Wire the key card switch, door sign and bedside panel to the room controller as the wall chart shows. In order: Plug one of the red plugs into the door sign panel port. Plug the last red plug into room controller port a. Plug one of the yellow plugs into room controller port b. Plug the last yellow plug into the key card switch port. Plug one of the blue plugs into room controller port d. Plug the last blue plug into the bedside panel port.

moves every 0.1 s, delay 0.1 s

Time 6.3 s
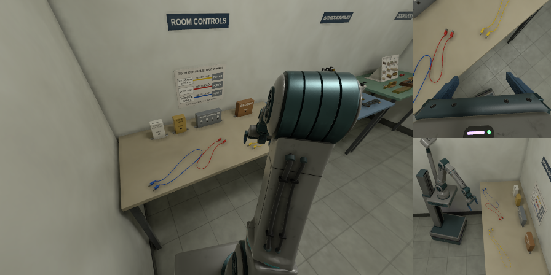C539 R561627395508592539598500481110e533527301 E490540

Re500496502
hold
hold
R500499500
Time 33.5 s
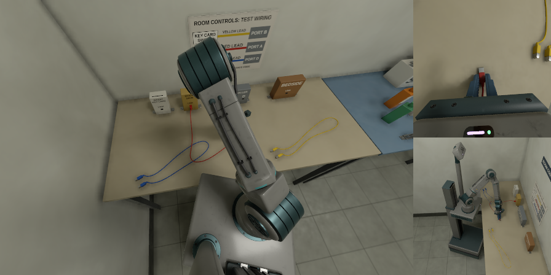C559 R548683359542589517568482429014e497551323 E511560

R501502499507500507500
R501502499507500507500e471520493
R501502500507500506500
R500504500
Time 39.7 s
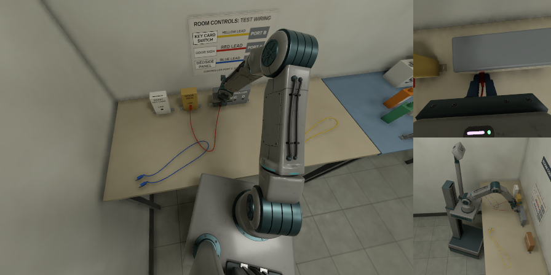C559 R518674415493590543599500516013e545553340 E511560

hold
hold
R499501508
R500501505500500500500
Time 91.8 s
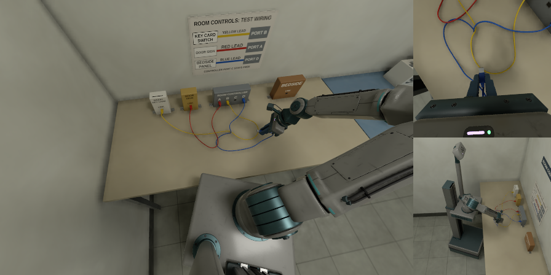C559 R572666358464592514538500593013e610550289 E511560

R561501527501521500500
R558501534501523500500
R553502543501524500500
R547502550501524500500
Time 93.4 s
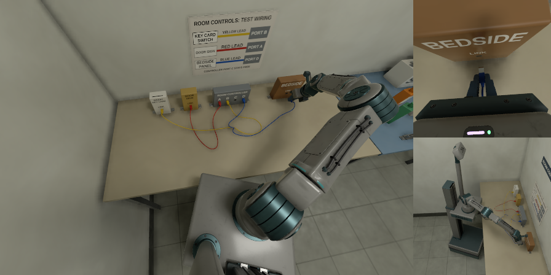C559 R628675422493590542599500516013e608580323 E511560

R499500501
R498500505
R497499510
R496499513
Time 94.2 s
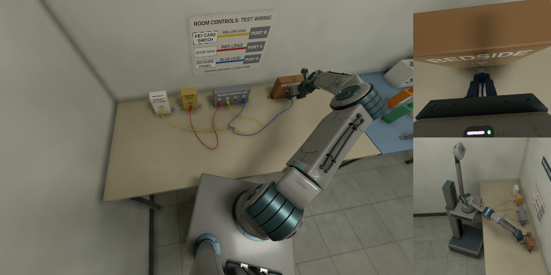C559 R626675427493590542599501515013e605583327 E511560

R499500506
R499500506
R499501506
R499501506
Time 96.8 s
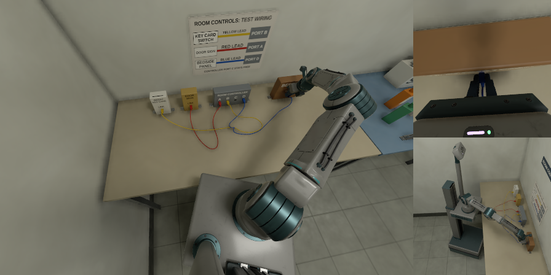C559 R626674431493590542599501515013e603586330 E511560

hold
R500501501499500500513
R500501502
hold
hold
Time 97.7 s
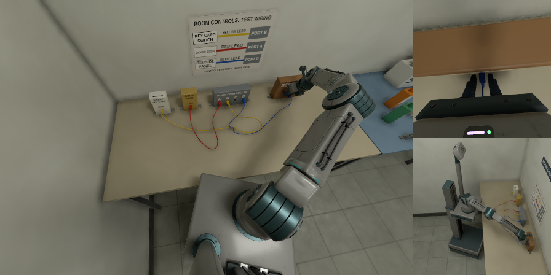C559 R625673431493591542599501515026e603585330 E511560

R505461466500501500540
R508461455500501500540e511453458
R509465448501500500540e511456452
R510470446501499501540
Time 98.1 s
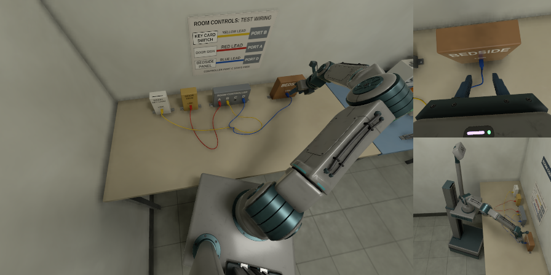C559 R628658418494590542599500514062e606568318 E511560

R508473450501500501539
R506479461
R504486474
R502493487
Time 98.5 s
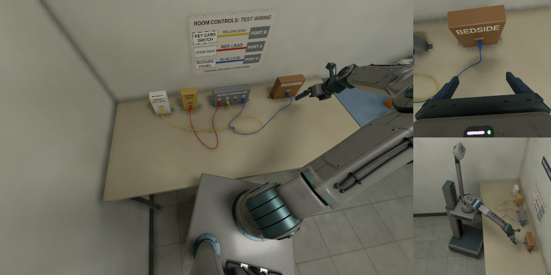C559 R631647398494590544599500514110e607553300 E511560

R501498496500499500500
R500500500
hold
hold
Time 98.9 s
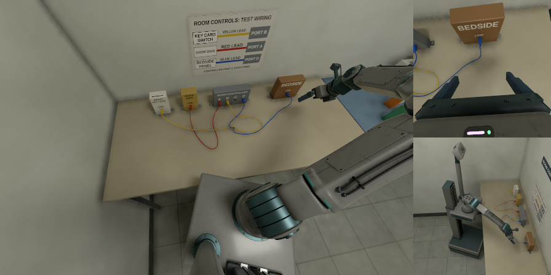C559 R631645395493590544599500515110e607551296 E511560

hold
hold
hold
hold
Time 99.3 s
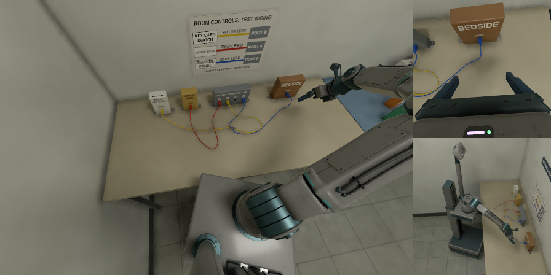C559 R631645395493590544599500515110e607551296 E511560

hold
hold
hold
hold
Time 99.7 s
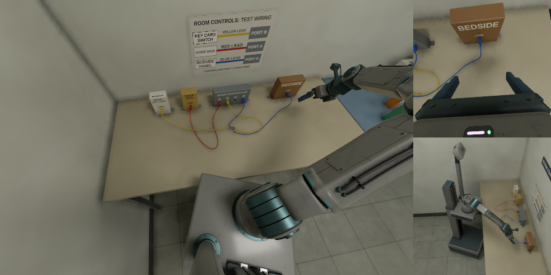C559 R631645395493590544599500515110e607551296 E511560

done
